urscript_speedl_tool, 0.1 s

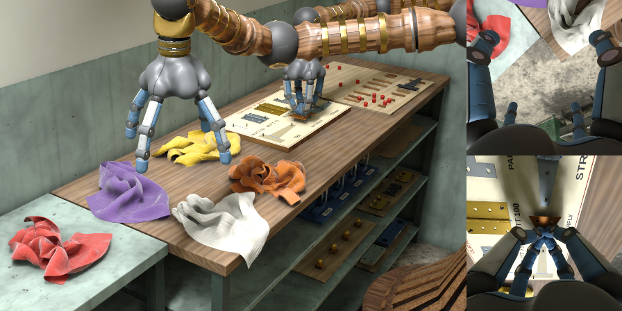R 239 690 1823, 3 100 0, 23 0 -97, 3, tips 0 -10 179, 11 0 180, -1 12 179, -11 0 179. L -99 487 1081, 0 100 0, 49 0 87, 195, tips 0 110 179, 110 0 179, 0 -110 179, -110 0 179. Base. Camera 746, 1 43 90, 100 -2 0

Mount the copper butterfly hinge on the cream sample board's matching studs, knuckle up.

speedl(in_tool([0.002, -0.003, 0.025, 0.00, 0.01, 0.04]), a=5) # right
rq_move(255) # right
set_thumb([0.000, 0.000, 0.000]) # right
set_index([0.000, 0.000, 0.000]) # right
set_middle([0.000, 0.000, 0.000]) # right
set_ring([0.000, 0.000, 0.000]) # right
speedl(in_tool([0.000, 0.000, 0.000, 0.00, 0.00, 0.00]), a=5) # left
rq_move(0) # left
set_thumb([0.000, 0.000, 0.000]) # left
set_index([0.000, 0.000, 0.000]) # left
set_middle([0.000, 0.000, 0.000]) # left
set_ring([0.000, 0.000, 0.000]) # left
set_base([0.000, 0.000, 0.00])
